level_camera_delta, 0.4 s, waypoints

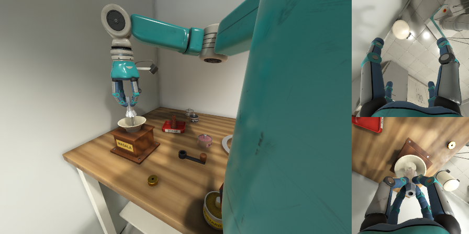R -157 106 385, -1 100 0, -58 0 -81, 14, tips 0 -13 122, 14 0 122, 0 14 123, -14 0 122. L -461 -35 -380, 0 100 0, 51 0 86, 126, tips 0 73 123, 73 0 123, 0 -73 123, -73 0 123. Base. Head -59 22. Camera 1155, 0 38 92, 100 0 0

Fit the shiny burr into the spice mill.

R499510500500500500486t500520486i471500479m500470478r529500479 L500500500500500500500 B500500500 E501500
